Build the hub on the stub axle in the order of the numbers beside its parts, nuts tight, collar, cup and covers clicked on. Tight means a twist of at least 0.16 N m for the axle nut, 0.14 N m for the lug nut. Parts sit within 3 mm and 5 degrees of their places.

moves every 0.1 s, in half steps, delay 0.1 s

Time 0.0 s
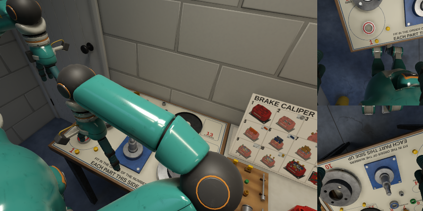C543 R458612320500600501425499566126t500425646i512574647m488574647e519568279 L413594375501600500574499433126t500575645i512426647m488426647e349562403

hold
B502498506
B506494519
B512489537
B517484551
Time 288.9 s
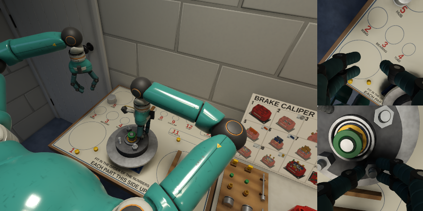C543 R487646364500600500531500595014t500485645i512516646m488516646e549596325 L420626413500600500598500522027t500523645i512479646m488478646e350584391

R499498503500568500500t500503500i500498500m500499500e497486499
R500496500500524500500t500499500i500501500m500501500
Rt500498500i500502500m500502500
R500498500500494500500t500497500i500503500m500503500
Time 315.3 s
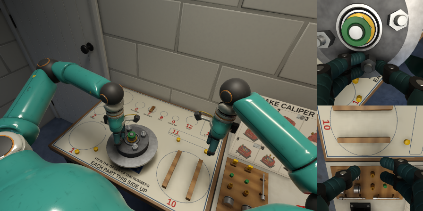C543 R546626335500600500540500592028t500477645i512522647m488522646e582588273 L465646357500600500494500400013t500515645i512485646m488484646e400593394

L498498501500524500500t500501500i500499500m500499500
Lt500502500i500498500m500498500
L500498500500494500500t500503500i500497500m500497500
L500498500500452500500e498482496
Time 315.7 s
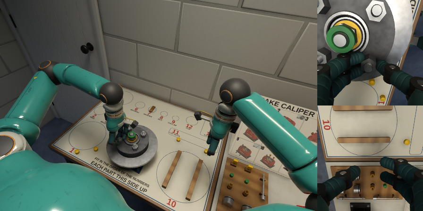C543 R546626335500600500540500592028t500477645i512522647m488522646e582588273 L464646357500600500465500406016t500516645i512484646m488483646e400595394

L502500499500406500500i500498500m500498500
L503500501500386500500
L503500501500382500500t500497500i500503500m500504500
L503498501500382500500t500496500e499476494
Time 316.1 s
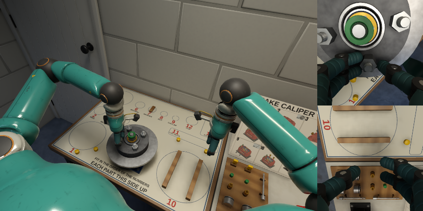C543 R546626335500600500540500592028t500477645i512522647m488522646e582588273 L465646357500600500522500403021t500519645i512481646m488480646e400592393

L501500502500382500500m500505500
L501502502502382499500t500501500i500499500m500501500
L501504502502398499500t500496498i500502499m500502499
L501502502500482500500t500492496i500505498m500504498e499494498
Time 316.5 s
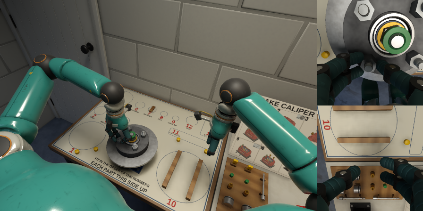C543 R546626335500600500540500592028t500477645i512522647m488522646e582588273 L465646357500600500590500457017t500517646i512483646m488484647e399587392

L499502498500570500500t500490496i500506498m500506497
L499500498500610500500m500505498
L497500499500618500500e502518504
L497500499500620500500m500506498
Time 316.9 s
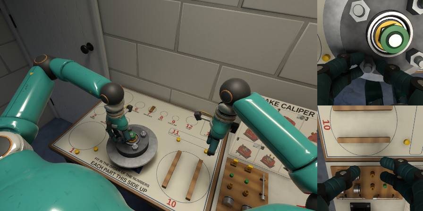C543 R546626335500600500540500592028t500477645i512522647m488522646e582588273 L465646357500600500574500433015t500516644i512484645m488484646e400589393

L496500500500618500500t500491497i500505499
L496500502500616500500e499516503
L496500502501606502500t500493498i500504499m500505499
L498498501501566502500t500497499i500501500m500501500
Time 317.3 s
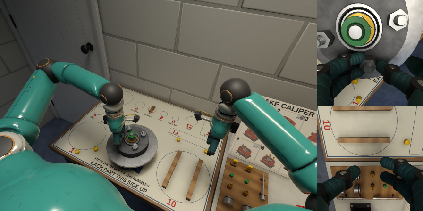C543 R546626335500600500540500592028t500477645i512522647m488522646e582588273 L465646357500600500505500400014t500516645i512485646m488484646e400593394

L499498503500524500500t500501500i500499500m500499500
Lt500502500i500498500m500498500
L500498500500494500500
L502498499500452500500
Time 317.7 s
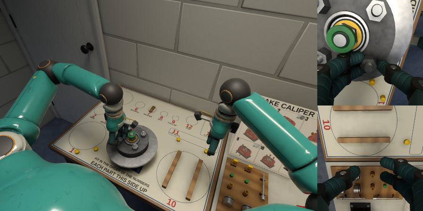C543 R546626335500600500540500592028t500477645i512522647m488522646e582588273 L464646357500600500465500406017t500518645i512484646m488484646e400594394

L503498501500406500500
L503500501500386500500e495476494
L502500499500384500500t500497500i500503500m500503500
L503500501500382500500t500496500m500504500
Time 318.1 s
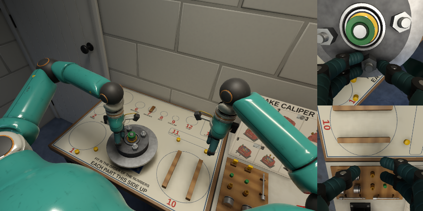C543 R546626335500600500540500592028t500477645i512522647m488522646e582588273 L465646357500600500512500401019t500518645i512483646m488482646e400591393

L503502501500382500500m500504500
L501502502500382500500t500498499i500500499m500501500e495476494
L501502502500400500500t500495498i500502499m500505498
L500500500502482499500t500491496i500505498m500509496
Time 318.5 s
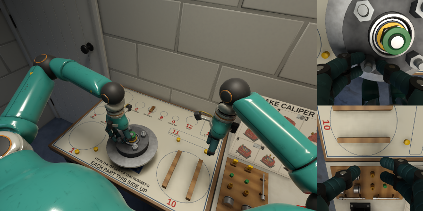C543 R546626335500600500540500592028t500477645i512522647m488522646e582588273 L465646357500600500590500457016t500516645i512485646m488483647e399587392

L499500498500570500500
L499500498500610500500t500491497i500507499m500509497
L499500498500618500500e503520505
L499500498500618500500
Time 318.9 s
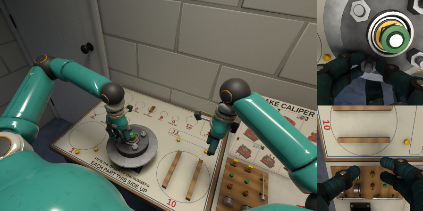C543 R546626335500600500540500592028t500477645i512522647m488522646e582588273 L465646357500600500581500442013t500515645i512485645m488484646e400589393

L497500499500618500500i500505498e500516504
L497500499498616501500m500509497
L497500499500608500500t500494497i500504498m500507497
L498498501500566500500t500498499i500501500m500502499
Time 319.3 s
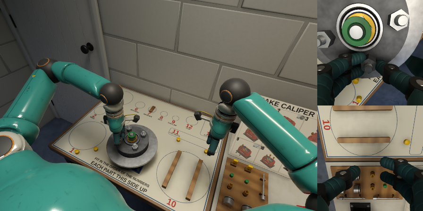C543 R546626335500600500540500592028t500477645i512522647m488522646e582588273 L464646357500600500495500400013t500515645i512486646m488484646e400593394

L498498501500524500500t500501500i500499500m500499500
L500498500t500502500i500498500m500498500
L500498500500494500500t500503500i500497500m500496500e501490497
L500498500500452500500i500497500e498482496
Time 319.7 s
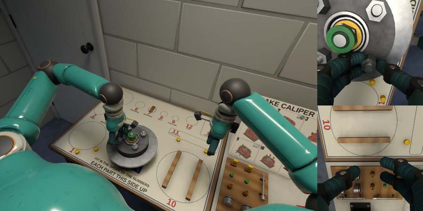C543 R546626335500600500540500592028t500477645i512522647m488522646e582588273 L464646357500600500465500406016t500517645i512484646m488482647e400595394

L502498499500406500500
L503500501500386500500t500501500i500498500m500499500
L503500501500382500500t500497500i500503500m500504500e500482496
L503500501500382500500t500496500i500504500m500505500
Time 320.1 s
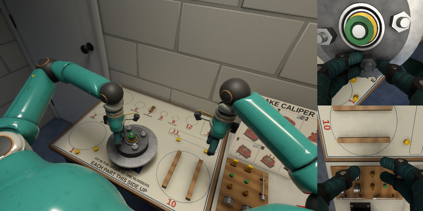C543 R546626335500600500540500592028t500477645i512522647m488522646e582588273 L465646357500600500522500403022t500519645i512482646m488480647e400592393

L501500502500382500500m500505500e497480495
L501502502500382500500t500499500i500501500m500501500
L501502502500390500500t500497499i500502499m500503499e499480494
L500502500500432500500t500493497i500505498m500506498
